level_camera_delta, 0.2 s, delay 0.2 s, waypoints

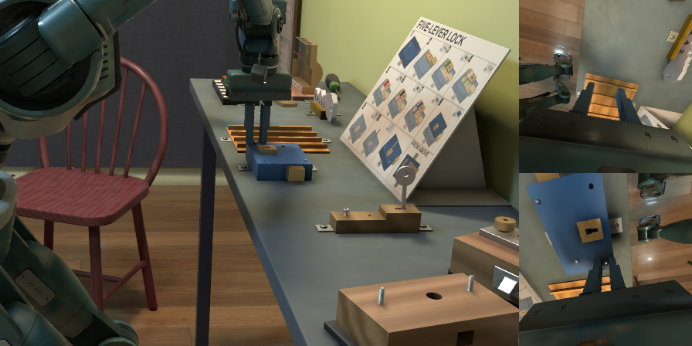R 15 394 1523, 1 100 0, -98 1 -21, 14. L 6 290 1779, 0 100 1, 99 0 16, 41. Base. Camera 438, 2 29 96, 100 -5 0

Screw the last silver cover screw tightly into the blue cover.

R499500499500500500500 L500500500500500500500 B499500500
